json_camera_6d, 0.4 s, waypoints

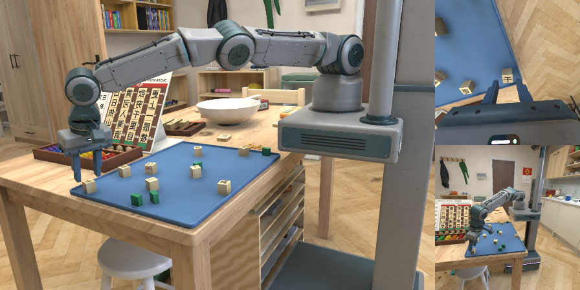R -321 70 811, -13 88 46, -74 22 -64, 38. Base. Camera 334, -5 -96 -28
{"arm": {"position": [-0.321, 0.070, 0.811], "rotation": [0.663, 0.423, -0.617, -0.736, 0.221, -0.640], "gripper": 0.038}, "base": [0.000, 0.000, 0.000]}

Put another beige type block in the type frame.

{"arm": {"position": [-0.321, 0.091, 0.818], "rotation": [0.666, 0.422, -0.614, -0.733, 0.222, -0.642], "gripper": 0.038}, "base": [0.000, 0.000, 0.000]}
